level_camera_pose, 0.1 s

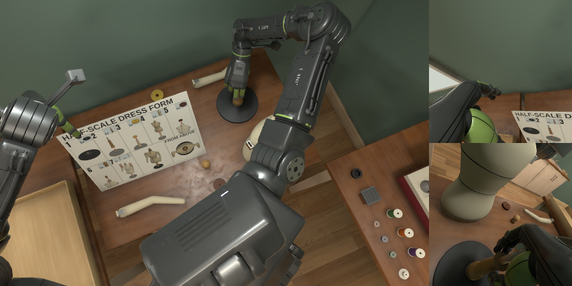R 78 971 458, -1 100 1, -19 0 -98, 30, tips 15 24 125, 24 69 126, 7 69 125, -10 40 65, -21 39 59. L -363 618 220, 0 100 0, 79 0 -61, 96, tips 15 12 123, 23 -106 124, 6 -106 125, -10 -40 66, -21 -39 59. Base. Camera 1109, -1 97 26, 100 1 0
R519743365499600501481500402030t500500500i500500500m500500500r500500500l500500500 L409655305500600500579500439096t500500500i500500500m500500500r500500500l500500500 B500500500

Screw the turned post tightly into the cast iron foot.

R519743364499600500524500403018t500506500i500493499m500495500l500501500 Lr500499500l501500500
